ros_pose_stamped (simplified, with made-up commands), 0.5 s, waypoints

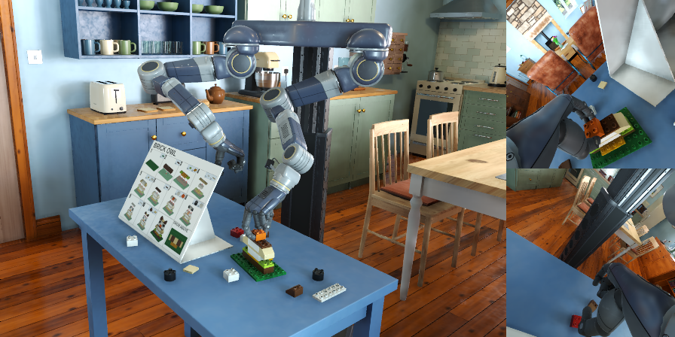R 234 -183 187, 0 0 -100, -81 59 0, 26, tips 16 19 107, 16 76 108, 6 44 74, -10 40 66, -21 39 60. L 452 -3 103, 0 1 -100, -76 64 1, 25, tips 14 -27 124, 23 -66 125, 6 -67 125, -10 -43 56, -22 -42 51. Base. Camera 1590 371 641, -91 -31 -28, -34 94 3
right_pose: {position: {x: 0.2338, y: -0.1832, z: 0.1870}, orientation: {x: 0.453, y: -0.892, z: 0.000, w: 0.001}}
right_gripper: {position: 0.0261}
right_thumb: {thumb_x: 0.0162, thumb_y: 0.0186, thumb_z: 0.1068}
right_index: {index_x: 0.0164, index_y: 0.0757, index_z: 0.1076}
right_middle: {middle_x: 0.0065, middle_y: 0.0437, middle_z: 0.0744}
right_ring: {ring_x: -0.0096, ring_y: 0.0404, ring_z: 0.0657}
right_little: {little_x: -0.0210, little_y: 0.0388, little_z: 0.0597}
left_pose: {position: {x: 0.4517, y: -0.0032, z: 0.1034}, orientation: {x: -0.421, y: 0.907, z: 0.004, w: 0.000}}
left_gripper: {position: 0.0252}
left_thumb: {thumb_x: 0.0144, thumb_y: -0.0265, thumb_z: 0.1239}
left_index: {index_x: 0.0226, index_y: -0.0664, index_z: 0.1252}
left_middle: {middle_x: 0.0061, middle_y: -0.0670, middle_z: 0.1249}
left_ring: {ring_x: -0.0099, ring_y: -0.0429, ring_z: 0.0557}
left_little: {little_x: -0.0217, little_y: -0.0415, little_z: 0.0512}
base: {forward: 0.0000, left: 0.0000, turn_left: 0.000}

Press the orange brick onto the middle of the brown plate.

right_pose: {position: {x: 0.2340, y: -0.1832, z: 0.1871}, orientation: {x: 0.453, y: -0.892, z: 0.001, w: 0.001}}
right_gripper: {position: 0.0263}
right_thumb: {thumb_x: 0.0162, thumb_y: 0.0177, thumb_z: 0.1067}
right_index: {index_x: 0.0158, index_y: 0.0761, index_z: 0.1078}
right_middle: {middle_x: 0.0065, middle_y: 0.0437, middle_z: 0.0745}
right_ring: {ring_x: -0.0096, ring_y: 0.0406, ring_z: 0.0651}
right_little: {little_x: -0.0208, little_y: 0.0387, little_z: 0.0598}
left_pose: {position: {x: 0.4501, y: -0.0027, z: 0.0907}, orientation: {x: -0.418, y: 0.908, z: 0.004, w: 0.000}}
left_gripper: {position: 0.0102}
left_thumb: {thumb_x: 0.0191, thumb_y: -0.0639, thumb_z: 0.1079}
left_index: {index_x: 0.0205, index_y: -0.0453, index_z: 0.1174}
left_middle: {middle_x: 0.0054, middle_y: -0.0490, middle_z: 0.1169}
left_ring: {ring_x: -0.0100, ring_y: -0.0431, ring_z: 0.0553}
left_little: {little_x: -0.0210, little_y: -0.0406, little_z: 0.0520}
base: {forward: 0.0001, left: 0.0000, turn_left: 0.000}
